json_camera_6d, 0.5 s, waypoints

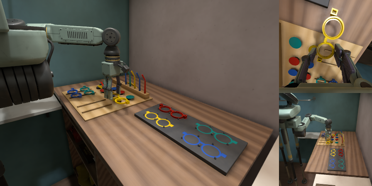R -121 1 681, -4 93 37, -55 29 -78, 55. Base. Camera 1135, 3 -93 -37
{"arm": {"position": [-0.121, 0.001, 0.681], "rotation": [0.833, 0.235, -0.501, -0.552, 0.293, -0.780], "gripper": 0.055}, "base": [0.000, 0.000, 0.000]}

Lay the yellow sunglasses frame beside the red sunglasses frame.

{"arm": {"position": [0.031, 0.027, 0.606], "rotation": [0.840, 0.226, -0.493, -0.542, 0.301, -0.785], "gripper": 0.049}, "base": [0.000, 0.000, 0.000]}
